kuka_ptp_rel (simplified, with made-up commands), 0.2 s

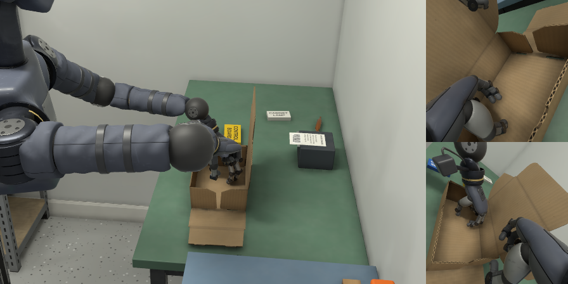R joints 95 17 -117 100 37 -39 71, 545 65 935, 20 5 -98, 69 70 17, 26, tips 16 19 106, 16 75 108, 6 44 74, -10 40 66, -21 39 59. L joints 37 42 -46 86 63 -53 -18, 576 211 817, 1 1 -100, -72 69 0, 39, tips 14 -20 123, 23 -72 125, 6 -74 125, -10 -41 63, -21 -39 57. Torso joints 723. Base. Camera 240 -1197 1785, 18 84 -50, 98 -20 2

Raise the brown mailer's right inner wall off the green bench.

R: PTP_REL {A1 0.02, A2 1.45, A3 0.35, A4 1.32, A5 -0.23, A6 -0.24, A7 -0.42}
L: PTP_REL {A1 0.04, A2 -0.07, A3 -0.06, A4 0.20, A5 -0.32, A6 -0.12, A7 0.34}
L: GRIP(40.0)
L: SET_little({little_x -0.3, little_y 0.1, little_z 1.0})
SET_base({forward -0.1, left 0.0, turn_left -0.05})
